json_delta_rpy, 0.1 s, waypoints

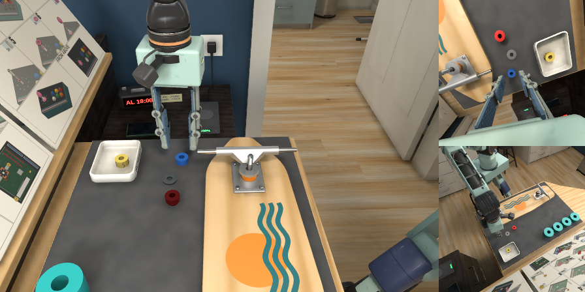R 511 -347 73, 0 0 -100, 92 -40 0, 39. Base. Camera 603 149 466, -25 -73 -64, -95 32 0

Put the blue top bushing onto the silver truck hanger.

{"arm": {"position": {"x": 0.2, "y": 0.9, "z": -13.0}, "rotation": {"roll": -0.2, "pitch": -0.4, "yaw": -0.2}}, "base": {"forward": 0.2, "left": 0.0, "turn_left": 0.0}}
